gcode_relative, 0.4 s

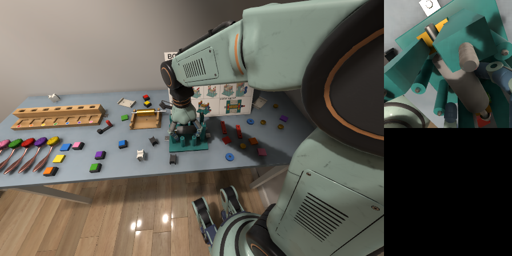R 374 102 68, -12 -2 -99, 26 -97 -1, 69, tips 0 -46 146, 37 21 146, -31 22 145. Base. Camera 76 185 507, 57 -20 -80, -34 -94 0

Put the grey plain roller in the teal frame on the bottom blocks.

G91 G1 X-0.1 Y0.2 Z39.0 A0.0 B0.0 C0.0 S57.5
M100 (thumb) 0.0 -3.2 0.0
M100 (index) 5.5 3.7 2.6
M100 (middle) -7.3 3.4 2.3
